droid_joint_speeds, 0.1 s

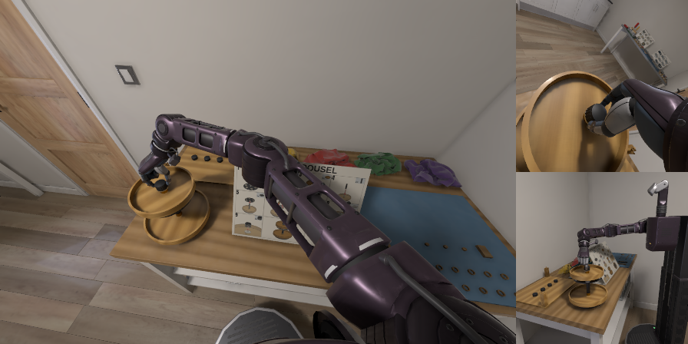R joints 85 -5 -84 46 107 -63 -45, 551 175 218, 0 0 -100, 1 100 0, 19, tips 15 18 105, 12 62 106, 5 37 59, -8 35 52, -18 34 47. Torso joints 748. Base. Head -16 46. Camera 130 -23 630, 67 -19 -72, -28 -96 0

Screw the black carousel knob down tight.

[0.00, -0.01, 0.00, -0.02, 0.00, 0.00, -0.01, 0.70, -0.063, 0.006, 0.001, 0.048, -0.005, 0.002, 0.000, 0.000, 0.000, 0.000, 0.000, 0.000, 0.000, 0.000, 0.000, 0.000, 0.000, 0.000, 0.00, 0.00, 0.00]
